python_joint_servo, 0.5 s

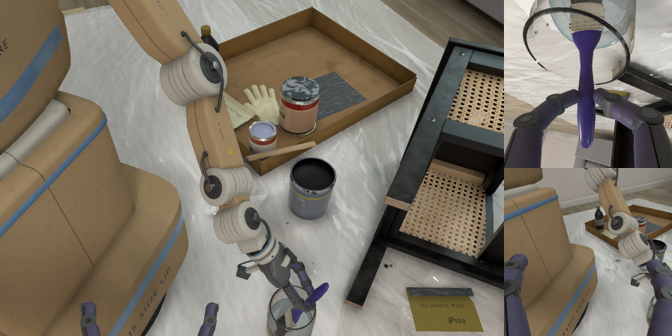R joints 93 29 -98 61 -58 71 109, 406 -103 438, -48 85 -20, 88 45 -18, 126, tips 0 -74 146, 0 74 147. L joints 58 5 -86 44 6 -39 14, 565 136 139, 64 2 -77, -30 93 -22, 12, tips 0 13 146, 0 -16 146. Torso joints 27. Camera 597 -248 942, -25 61 -75, 92 39 0
right.servo_j([1.626, 0.502, -1.709, 1.060, -1.016, 1.248, 1.894])
right.gripper.move(0.126)
right.move_thumb(0.000, -0.074, 0.146)
right.move_index(0.000, 0.074, 0.147)
left.servo_j([1.014, 0.083, -1.498, 0.760, 0.111, -0.688, 0.240])
left.gripper.move(0.012)
left.move_thumb(0.000, 0.013, 0.146)
left.move_index(0.000, -0.016, 0.146)
torso.move(0.027)

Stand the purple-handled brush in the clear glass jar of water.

left.servo_j([1.014, 0.083, -1.498, 0.761, 0.111, -0.689, 0.240])
left.gripper.move(0.054)
left.move_thumb(0.000, 0.039, 0.146)
left.move_index(0.000, -0.040, 0.146)
